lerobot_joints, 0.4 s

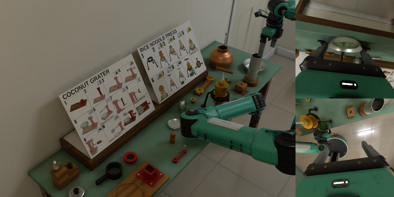R joints 115 43 -91 103 -69 101 50, 542 -198 341, 0 0 -100, 20 -98 0, 110. L joints 71 14 -97 108 -153 101 109, 564 -6 21, 68 18 -72, -25 97 0, 109. Torso joints 542. Base. Camera -231 1010 1111, 64 -44 -63, -57 -82 0
{"right_j1.pos": 114.6, "right_j2.pos": 42.8, "right_j3.pos": -90.6, "right_j4.pos": 102.6, "right_j5.pos": -69.0, "right_j6.pos": 101.4, "right_j7.pos": 50.0, "right_grip.pos": 100, "left_j1.pos": 71.3, "left_j2.pos": 13.6, "left_j3.pos": -97.3, "left_j4.pos": 107.7, "left_j5.pos": -152.8, "left_j6.pos": 100.6, "left_j7.pos": 109.0, "left_grip.pos": 99, "t1.pos": 542.0, "forward.pos": 0.0, "left.pos": 0.0, "turn_left.pos": 0.0}

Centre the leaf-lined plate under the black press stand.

{"right_j1.pos": 114.7, "right_j2.pos": 42.7, "right_j3.pos": -90.5, "right_j4.pos": 102.5, "right_j5.pos": -68.9, "right_j6.pos": 101.4, "right_j7.pos": 50.0, "right_grip.pos": 100, "left_j1.pos": 76.1, "left_j2.pos": 10.4, "left_j3.pos": -104.0, "left_j4.pos": 112.1, "left_j5.pos": -148.1, "left_j6.pos": 102.7, "left_j7.pos": 118.8, "left_grip.pos": 99, "t1.pos": 541.3, "forward.pos": 0.1, "left.pos": 0.0, "turn_left.pos": 0.0}
